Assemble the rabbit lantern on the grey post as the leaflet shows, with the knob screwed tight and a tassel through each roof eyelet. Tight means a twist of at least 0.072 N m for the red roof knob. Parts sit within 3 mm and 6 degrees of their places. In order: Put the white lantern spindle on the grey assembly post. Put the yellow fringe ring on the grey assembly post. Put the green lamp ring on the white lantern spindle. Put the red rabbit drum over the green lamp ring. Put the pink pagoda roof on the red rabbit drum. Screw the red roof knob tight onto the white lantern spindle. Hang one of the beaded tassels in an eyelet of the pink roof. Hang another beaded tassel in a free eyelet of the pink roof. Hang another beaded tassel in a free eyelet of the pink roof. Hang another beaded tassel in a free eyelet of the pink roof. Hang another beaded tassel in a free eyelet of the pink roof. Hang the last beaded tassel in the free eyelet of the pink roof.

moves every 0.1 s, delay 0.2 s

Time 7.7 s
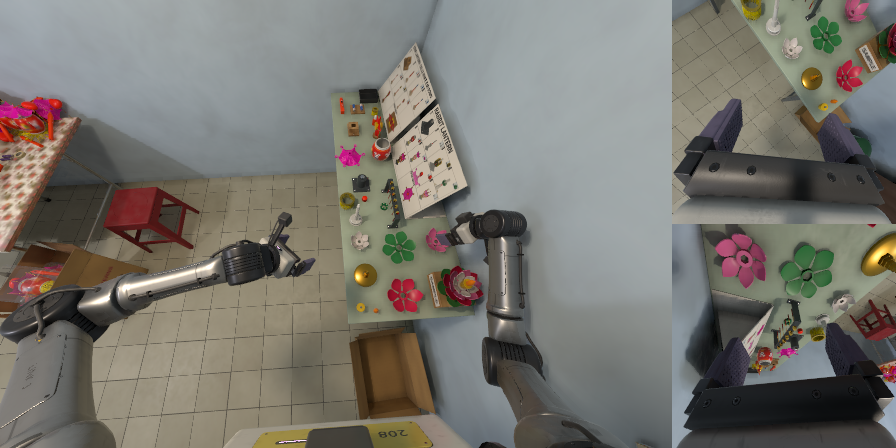C566 R592672319477593528420498441094e597649227 L471649294544581538574491433094e374610249

hold
R494499497502494498500
R485496492505484494500
R474494486508474490500
R466493482510465487500
R462492480511461485500
R461491479511459484500e520491488
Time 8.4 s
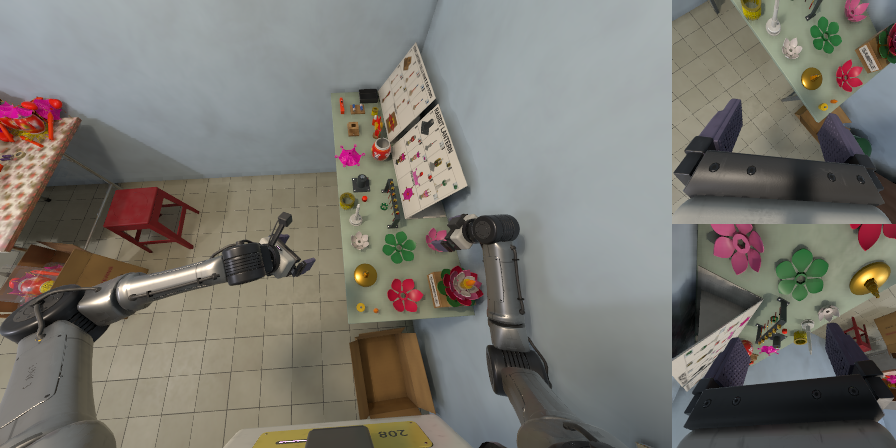C566 R582670314480593530446515417094e600649222 L471649294544581538574491433094e374610249

R461491478510459483500
R461491478510459482500
R460491479509459482500
R460490479509458482500
R460490480508459482500
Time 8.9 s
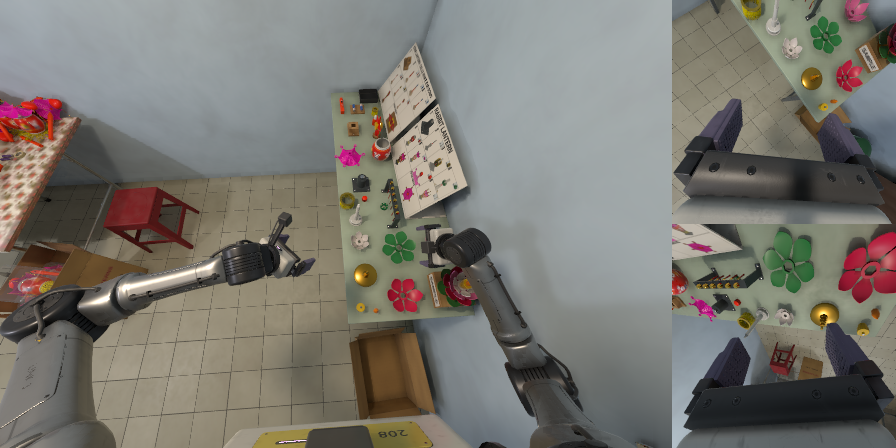C566 R561665302486593535525537411094e609644219 L471649294544581538574491433094e374610249

R460491479508459481500
R460491479507459481500
R461491479507459481500
R461491480506460481500e490497530
R462491480505462481500e485499532
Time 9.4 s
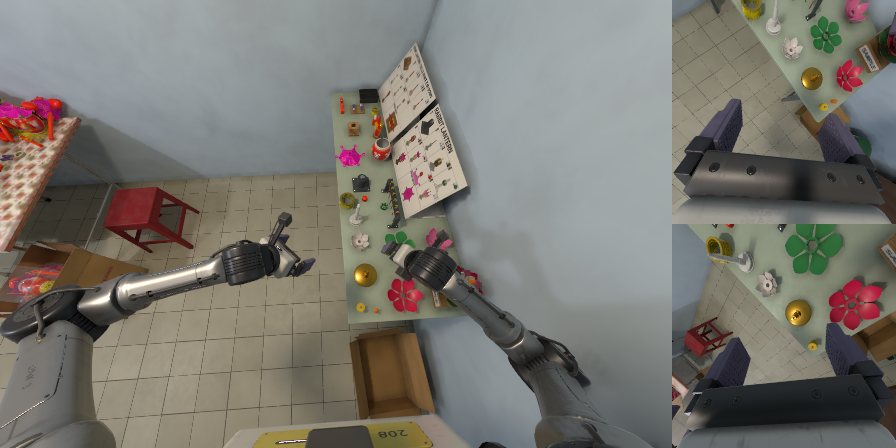C566 R540660291490592539589525463094e610641230 L471649294544581538574491433094e374610249

R468492484505468483500e483500528
R476494487503476487500e485501522
R486497492501486493500
R494499497500494498500
R499500499500499500500
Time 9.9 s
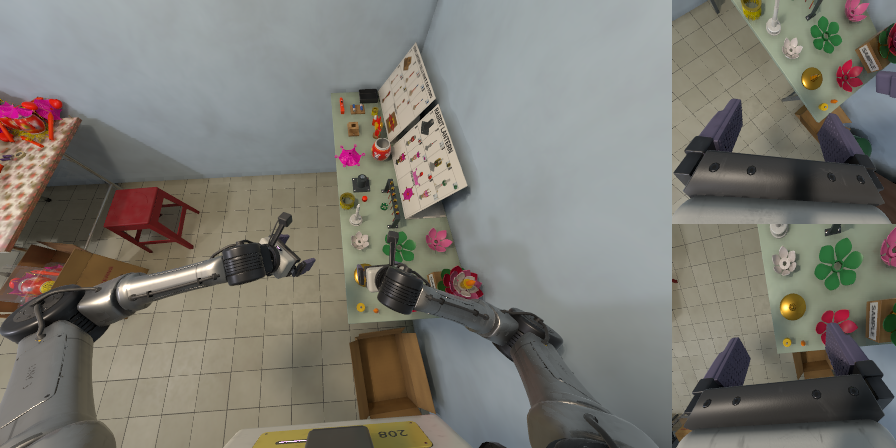C566 R525657283494591542599500514094e603641242 L471649294544581538574492433094e374610249

R500500500
hold
R500498500 L500498500
R500492500e500492501 L500492500e500492500
R500485500e500484500 L500485500e500484500
R500478501e500479500 L500478501e500479500
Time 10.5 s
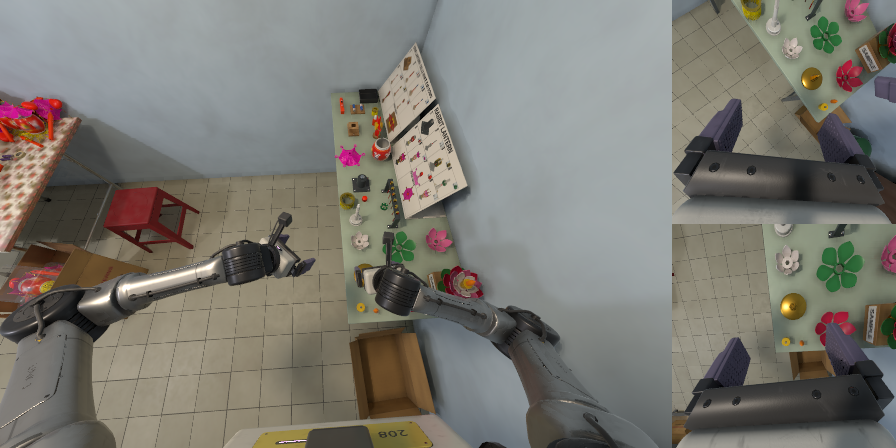C566 R525656283494591542599500515094e603640243 L471648294544581538574491433094e374609249

R500474500e499479502 L500474500e500477501
R500476500e499479502 L500476500e500478501
R500479500e500480501 L500479500e500479500
R500481500e500480500 L500481500e500480500
R500479500e499480500 L500479500e500479500
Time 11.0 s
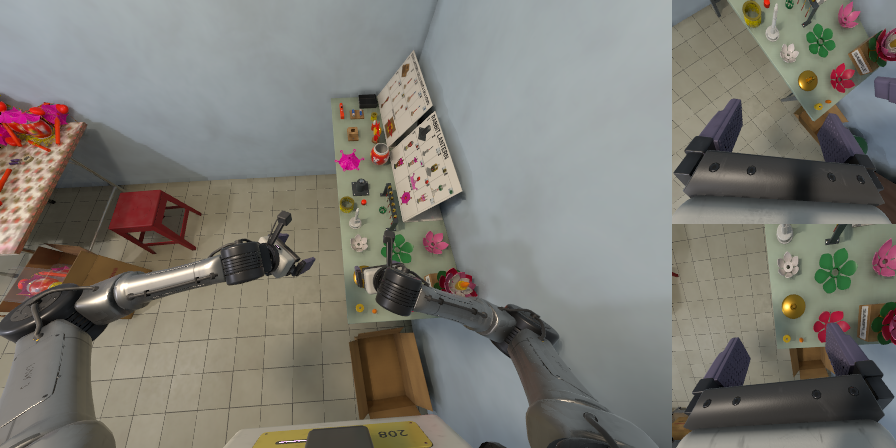C566 R529655281494591542599500514094e606640241 L476647293544581538573492433094e378608249

R500480501e500480500 L500480500e500480500
R500480500e500480500 L500480500e500480500
R501480500e500480500 L500480500e500480500
R500481500e500480500 L500481500e500480500
R500484500e501480499 L500484500e500482499
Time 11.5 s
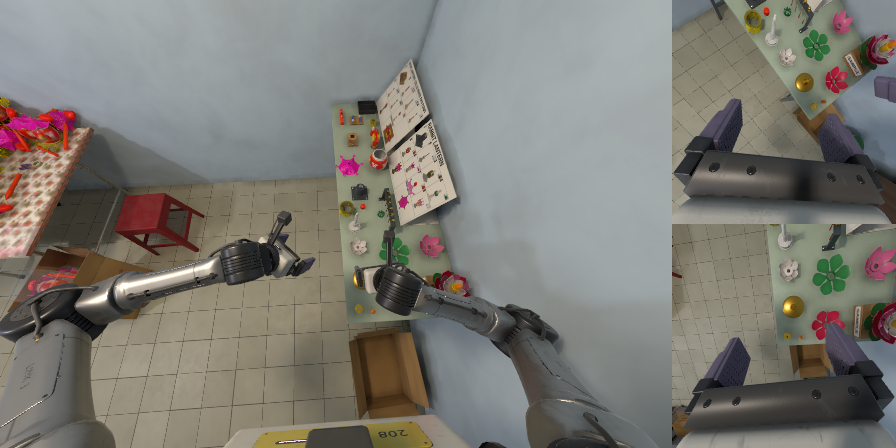C566 R526655285494591542599500514094e603640245 L473647297545581538573491432094e375608254

R500489500e501483497 L500489500e501486498
L500496500
hold
hold
hold
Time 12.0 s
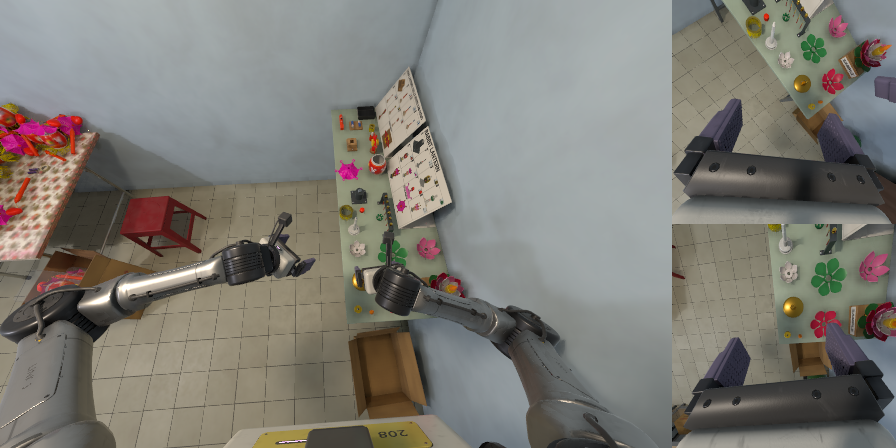C566 R528657282494591542599500514094e605641241 L474649294544581538573491433094e376610250

hold
R500500500
B503500496
B506500491
B510500486
B514500481
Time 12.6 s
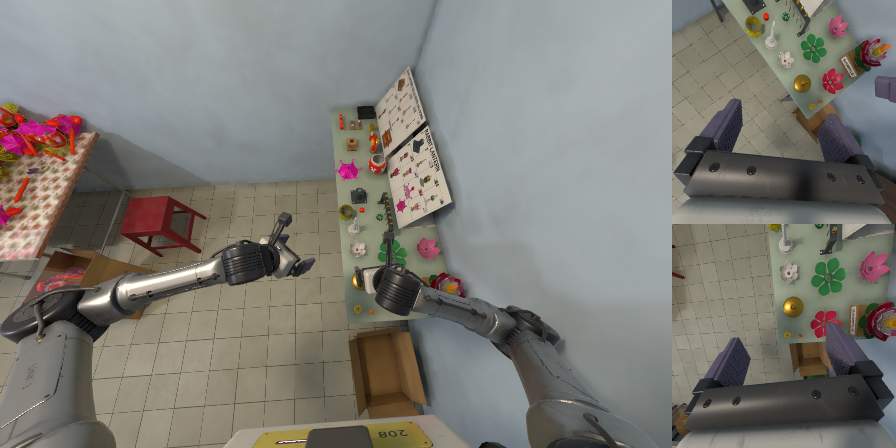C566 R528657283494591542599500513094e606641241 L475649294545581538573491432094e377610252

B519501476
B523501471
B527501466
B531503461
B535504457
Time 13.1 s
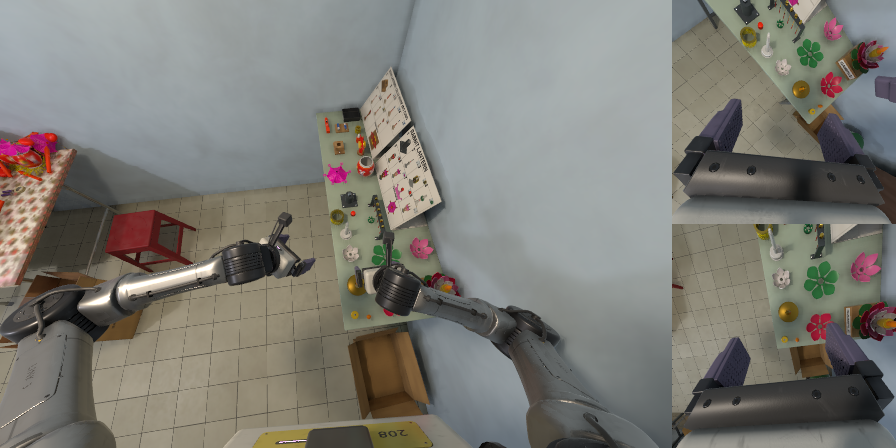C565 R528656289494591542599500513094e605640247 L474648301545581537572492432094e376609261

B539505453
B543508449
B547510445
B551512442
B554516439
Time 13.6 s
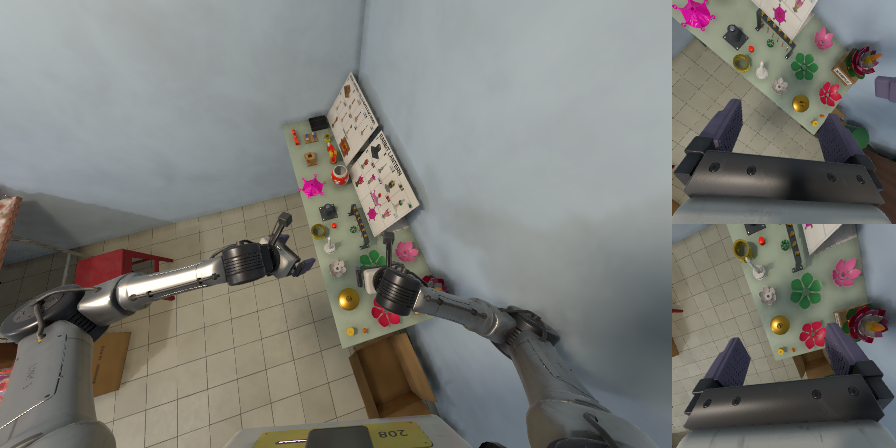C566 R532657286495591542599500511094e608641243 L479649299546581536571491430094e380610264

B556520436
B559524433
B561528431
B562532430
B562537428
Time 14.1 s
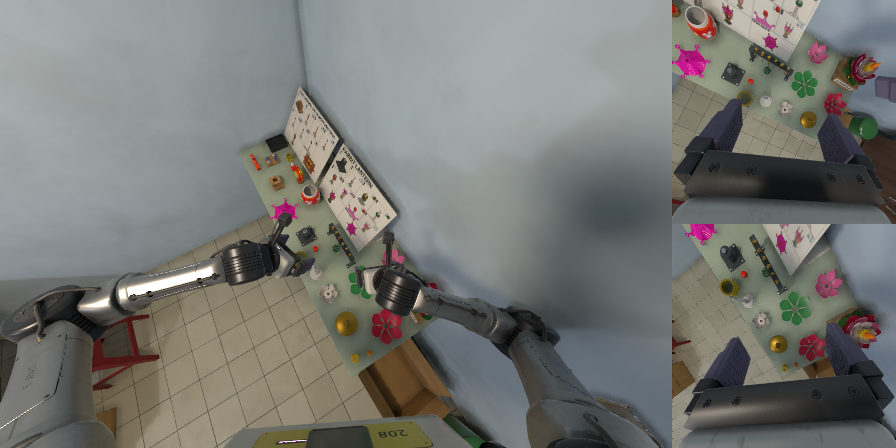C566 R528657289496591542600500510094e603641246 L475650303546581536570491429094e375610270

B562541426
B560545426
B558549425
B555551425
B552554425
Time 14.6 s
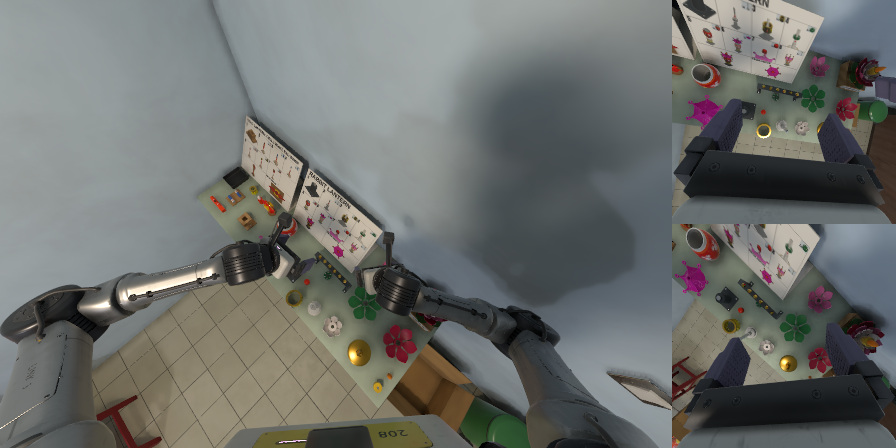C566 R526655288496591542600500509094e599639243 L473647302547581536570491429094e371608270

B548556426
B544557428
B539558429
B534558431
B530557432
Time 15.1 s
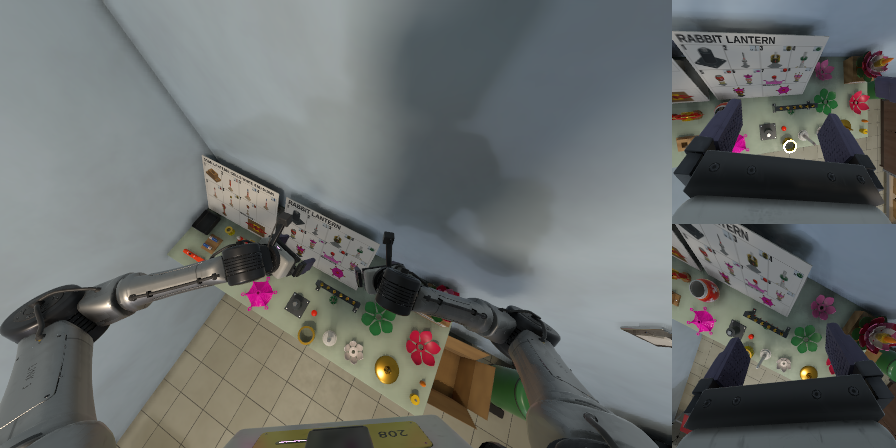C566 R524656287496591542600500509094e597640241 L471648302546581536570491429094e369609267

B526555435
B521552438
B517549440
B514546444
B511543448
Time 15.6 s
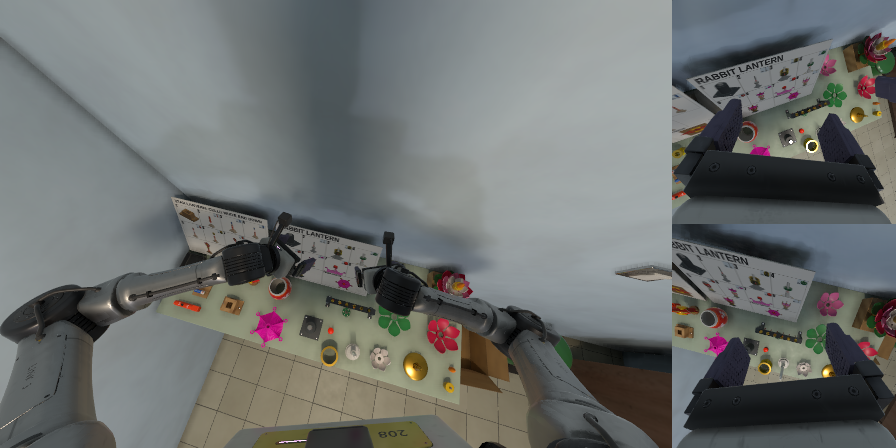C566 R526657285496591542600500510094e600641239 L473649299546581536570491429094e372610262

B508539452
B506535455
B504531460
B503527464
B502523469
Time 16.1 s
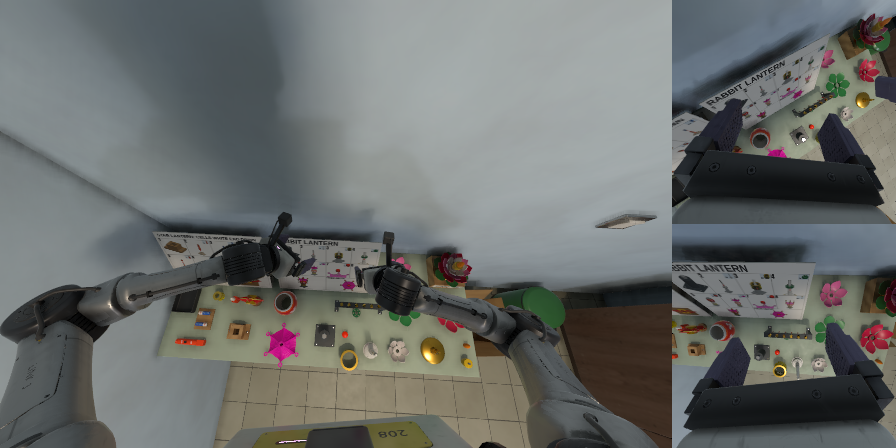C566 R527656284495591542599500511094e602641239 L474649297546581537571491431094e374610257

B501519474
B500515479
B500511484
B500507490
B500503495
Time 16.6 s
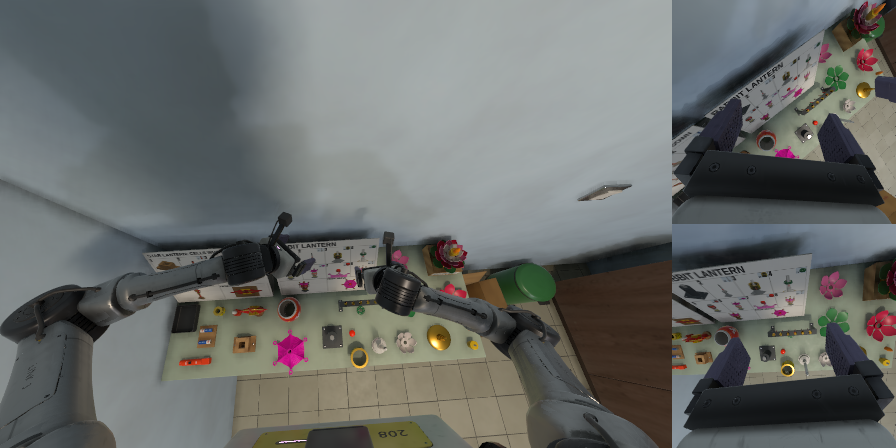C566 R530655282494591542599500513094e607639240 L476647294545581538573491432094e378608252

hold
hold
hold
R500502499500500500460
R503509492500498500460
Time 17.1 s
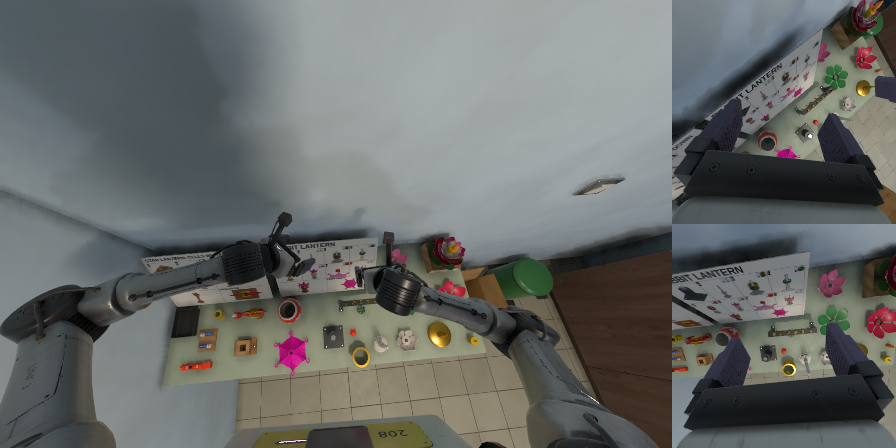C566 R530655283494591542599500515094e608639242 L477647294544581538574491433094e379608250

R506518483499495500460
R509528475499492499500
R511534471499491499460
R512538467498491499460
R512538466498490499500
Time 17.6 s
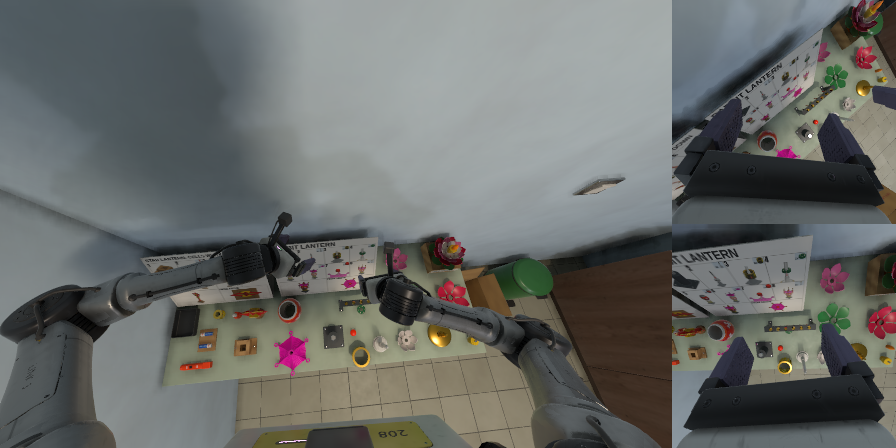C566 R533664275491591540597499523075e616638233 L476647294544581538574491433094e379608250

R512538466499490500500
R512538466499490500500e519489479
R512539466499490500500e516489482
R512538467499490500500
R512538466499490500500
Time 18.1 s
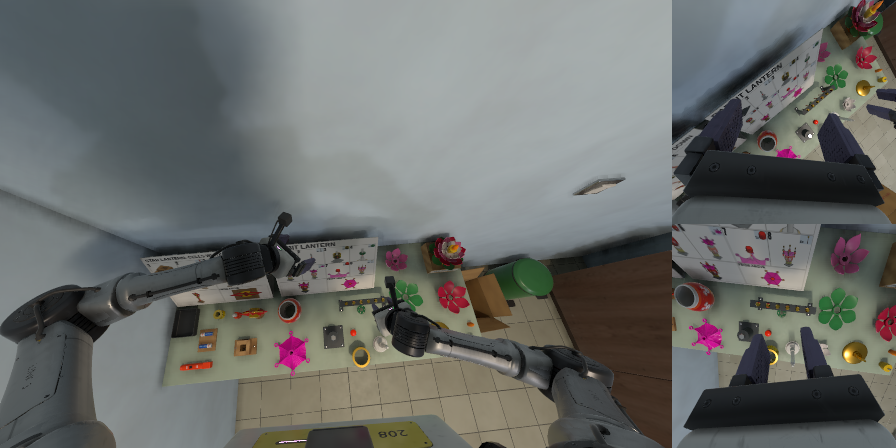C566 R539685257485592536592499540040e626633220 L477647294544581538574491433094e379608250

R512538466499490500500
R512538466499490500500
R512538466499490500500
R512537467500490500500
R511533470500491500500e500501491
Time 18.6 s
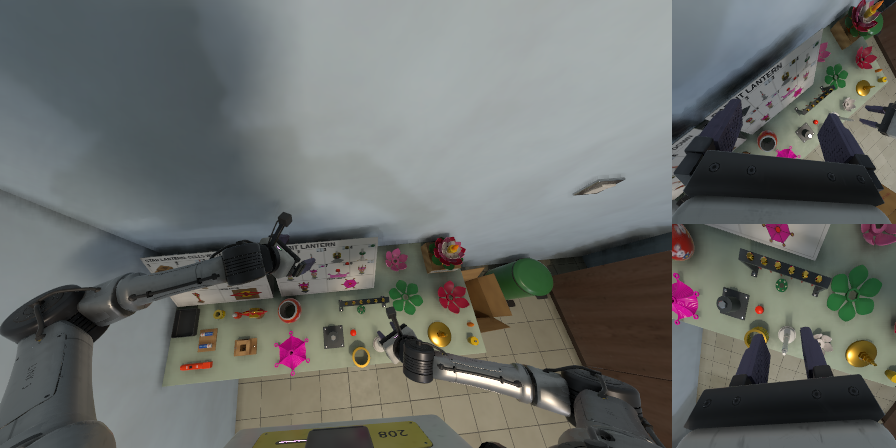C566 R546706239479593531583500556040e630630211 L477647294544581538574491433094e379608250

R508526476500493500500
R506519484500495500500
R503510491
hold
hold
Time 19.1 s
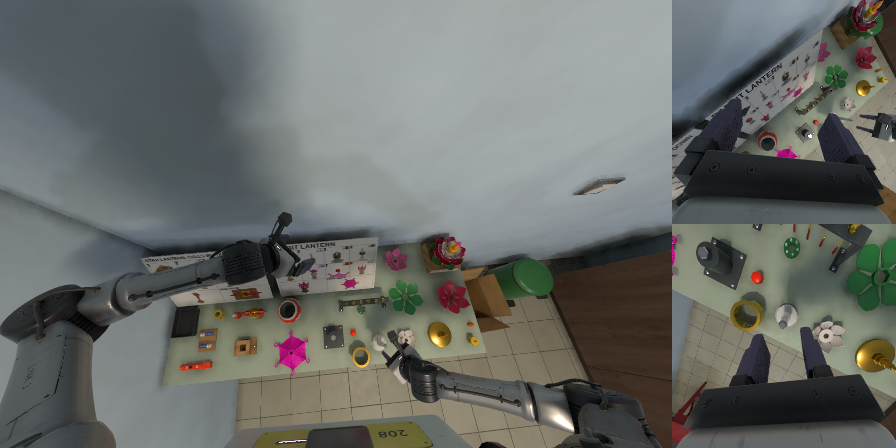C566 R550720226475593528574500567040e629631207 L476647294544581538574491433094e379608250

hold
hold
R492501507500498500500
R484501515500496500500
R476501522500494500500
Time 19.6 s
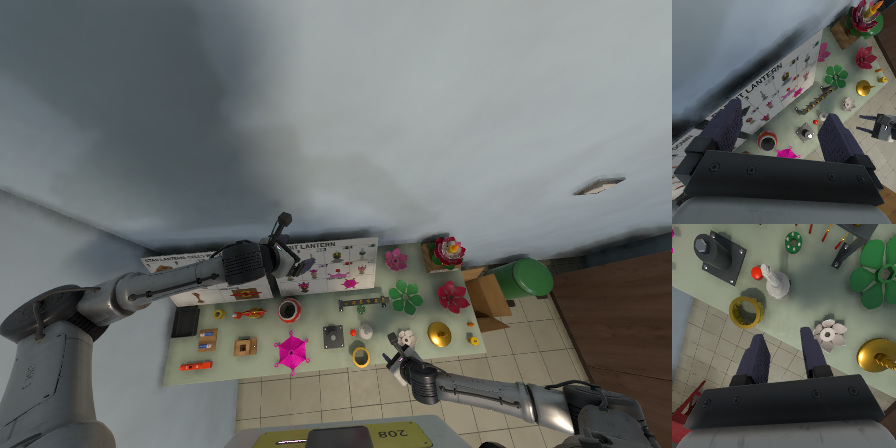C566 R550720226475593528574500567040e629632207 L477647294544581538574491433094e379608250

R475500523499494500500
R478500520499495500500
R484500514500496500500
R491501507
hold
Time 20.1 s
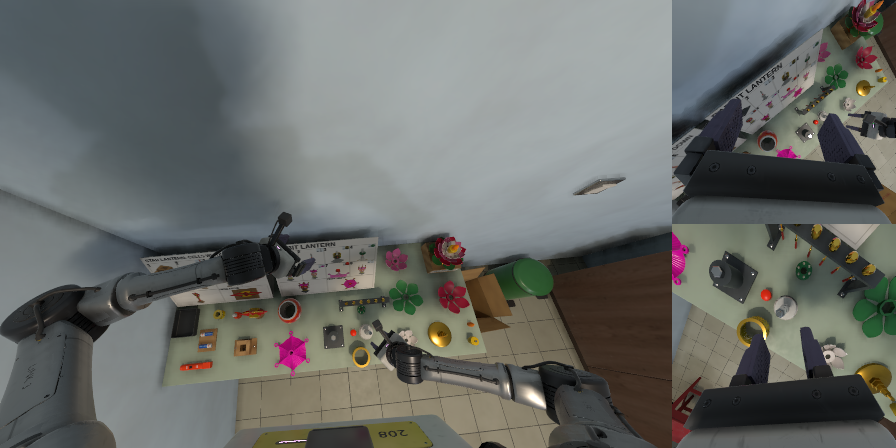C566 R539720237472593525568500574040e622637216 L476647294544581538574492433094e379608250

hold
hold
R497509503500501500500
R494518506500502500500
R491526507500503500500e482512504
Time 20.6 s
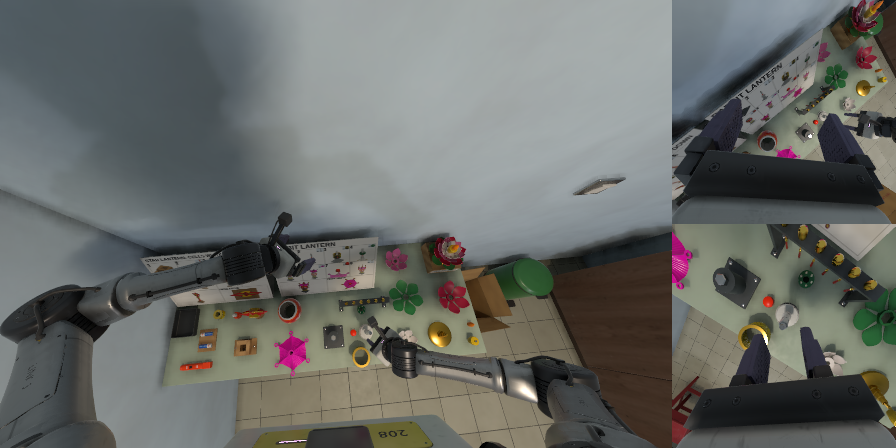C566 R537722238472593525567500574040e620638217 L477647294544581538574491433094e379608250

R491528508500503500500
R493524507500503500500
R495518505
R498510502500501500500
hold
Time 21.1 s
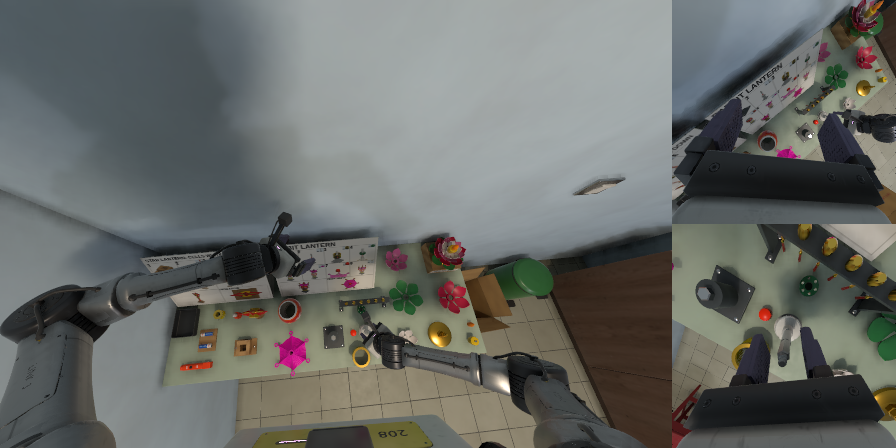C566 R533735242473593526571500571040e611644218 L477647294544581538574491433094e379608250

R500500500
R500500500500500500467
hold
hold
hold
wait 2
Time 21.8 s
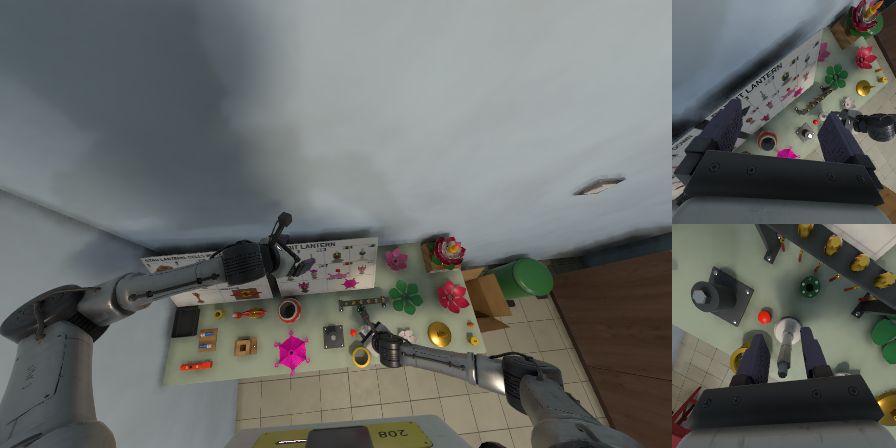C566 R533736242473593527571500571034e610645218 L477647294544581538574491433094e379608250

hold
hold
hold
hold
R500489500
R498476500
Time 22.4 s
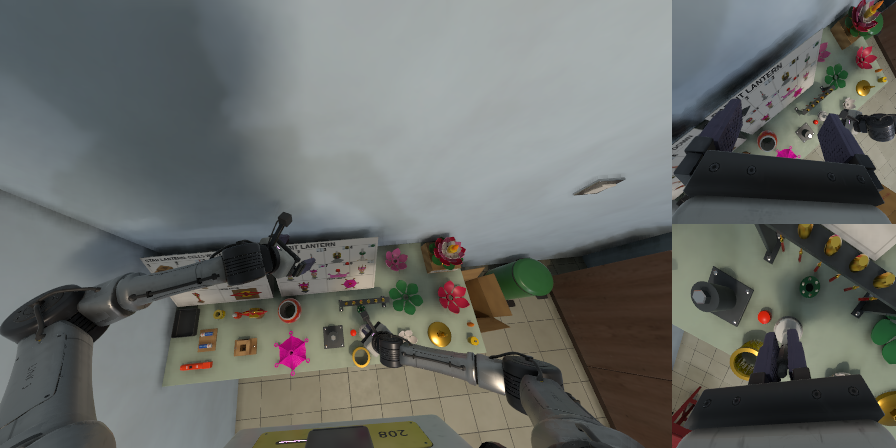C566 R533736242473593527571500571012e610645218 L477647294544581538574491433094e379608250

R490466499500497500500
R479461497500495500500
R472460496500492499500e496500513
R467463495499490500500e490503517
R461473495500488500500e480509516
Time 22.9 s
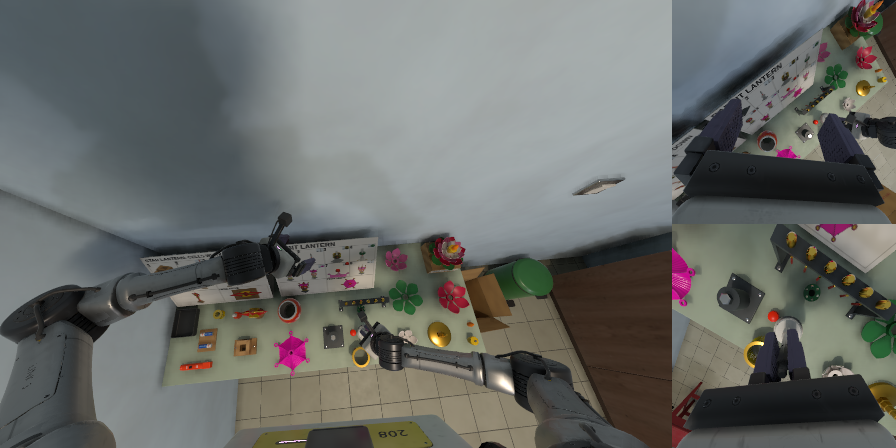C566 R527720241472593525567500574012e613643221 L476647294544581538574491433094e379608250

R457486493500487500500e471514514
R457503492500488500500e466515512
R461515494500489501500
R469515495500491501500
R477507496500493500500
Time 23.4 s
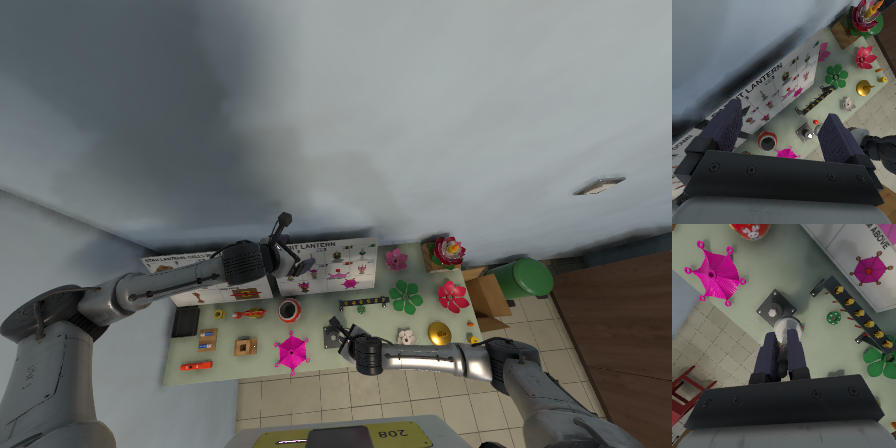C566 R506713238468593518549500587012e598649228 L477647294544581538574491433094e379608250

R488502498500496500500
hold
hold
hold
hold
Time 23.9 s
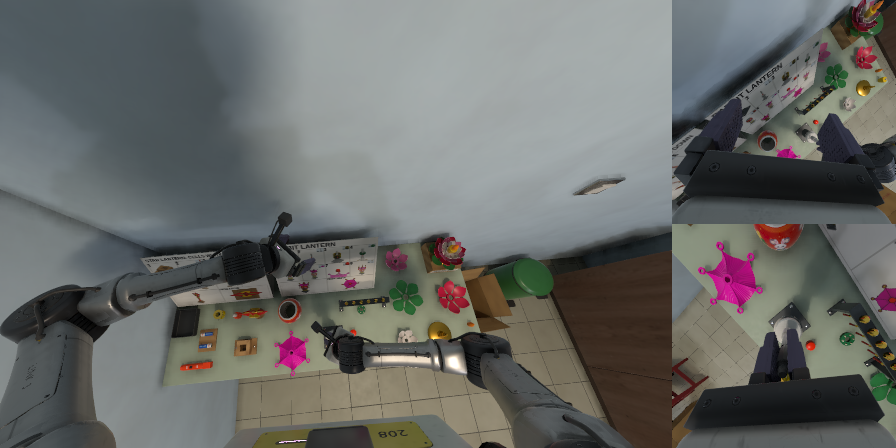C566 R498716237466593516542500591012e592651229 L477647294544581538574491433094e379608250

R500502500
R500505500
R499506500
R499506499
R500505500
R499505500
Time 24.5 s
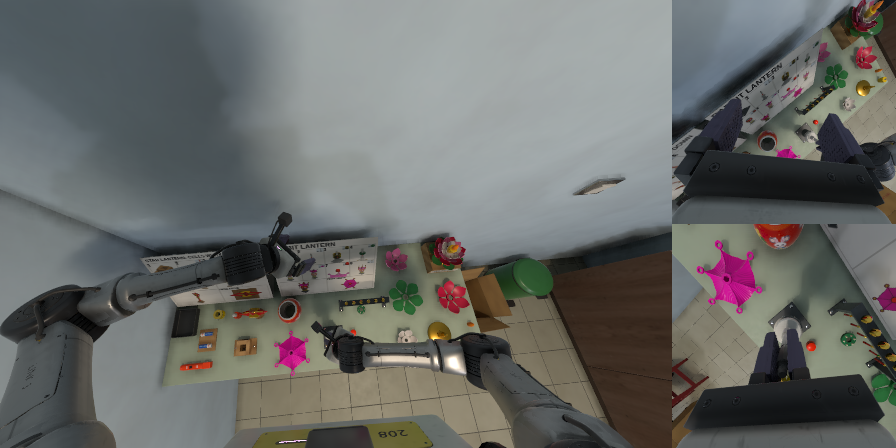C566 R498718237466593516542500591012e591651228 L477647294544581538574491433094e379608250

R499506500
R499505499
hold
hold
R500500500
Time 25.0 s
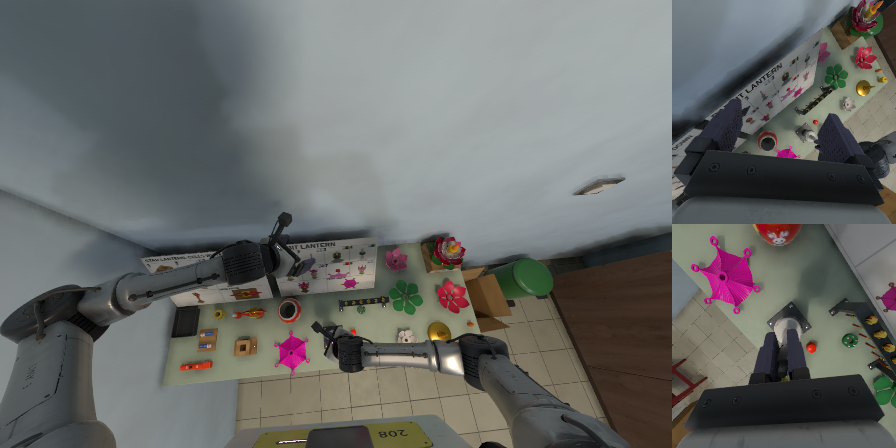C566 R498721237466593516542500591012e591652228 L477647294544581538574491433094e379608250

hold
hold
R499500500500500500500
hold
hold
R500500500500500501520
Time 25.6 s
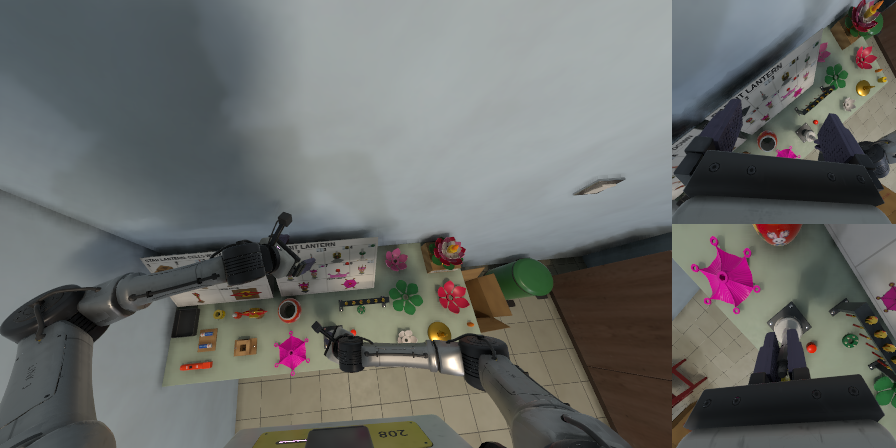C566 R498721237466593516542500591012e591652228 L477647294544581538574491433094e379608250

hold
hold
R499500500
hold
hold
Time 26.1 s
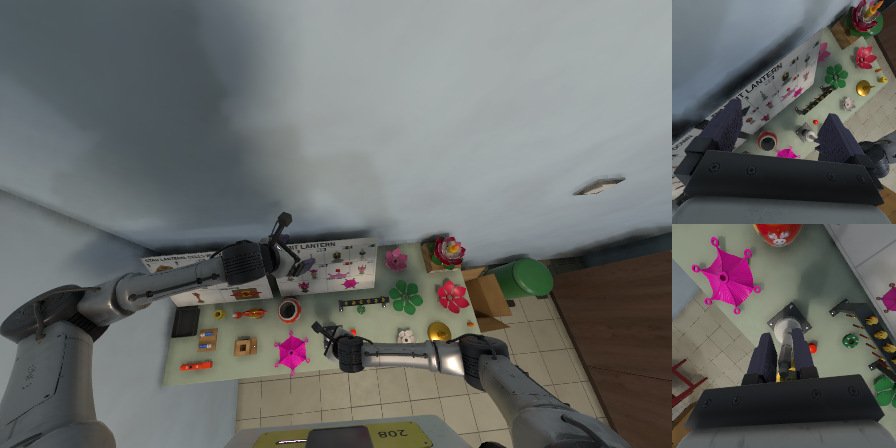C566 R498721236466593516542500591031e591652228 L477647294544581538574491433094e379608250

R503501499503494500540
R507504498509484500540
R514506499516473499540
R520506501522464498537
R525504505526460497500
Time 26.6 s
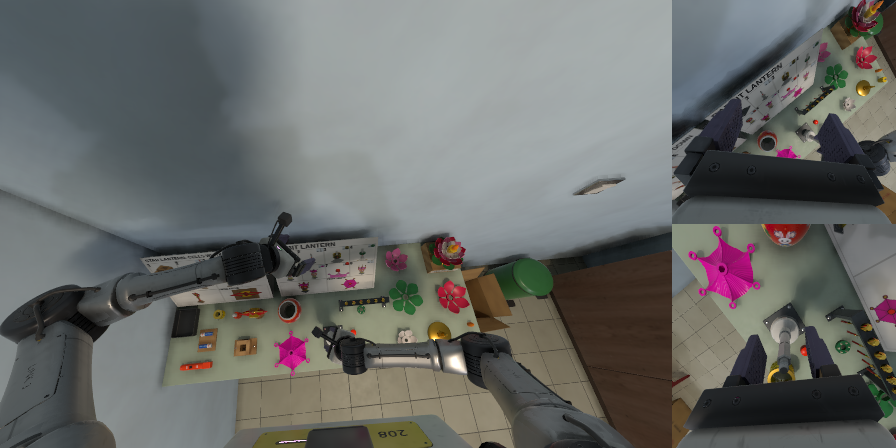C566 R500722236462590520521488597058e594650231 L476647294544581538574491433094e379608250

R528503507528459496500e521484522
R528504506530459495500e519484519
R526505505531460494500e516487513
R523507499532462492500e511492506
R519510494534463491500e505497501
